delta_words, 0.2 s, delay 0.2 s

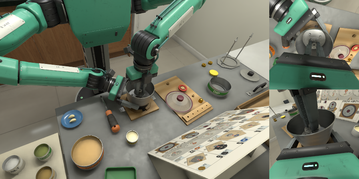R 47 500 415, 94 26 -22, -23 1 -97, 105. L 47 455 416, 0 100 0, 89 0 46, 17. Base. Camera 550, 4 74 67, 100 -6 0

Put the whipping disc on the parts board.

R down 1 tipaway 0 close 9 L right 25 up 56 away 21 tipaway 0 close 6 B500500500
